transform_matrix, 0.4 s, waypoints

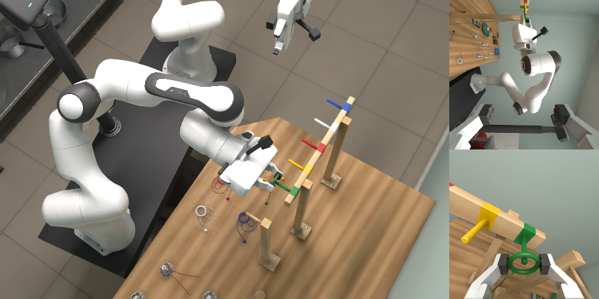R 571 -131 1258, 98 -17 -13, -8 -85 51, 38. L 421 270 1256, 0 -100 0, 3 0 100, 80. Camera 710 -537 2485, -22 33 -92, 91 40 -7
right matrix: 0.201 -0.076 0.977 0.571 0.491 -0.855 -0.167 -0.131 0.848 0.513 -0.134 1.258; gripper: 0.038
left matrix: 0.999 0.032 0.001 0.421 0.001 -0.001 -1.000 0.270 -0.032 0.999 -0.002 1.256; gripper: 0.080

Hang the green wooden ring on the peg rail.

right matrix: 0.199 -0.075 0.977 0.592 0.493 -0.854 -0.166 -0.135 0.847 0.514 -0.133 1.252; gripper: 0.000
left matrix: 0.999 0.032 -0.001 0.421 -0.001 -0.001 -1.000 0.270 -0.032 0.999 -0.001 1.256
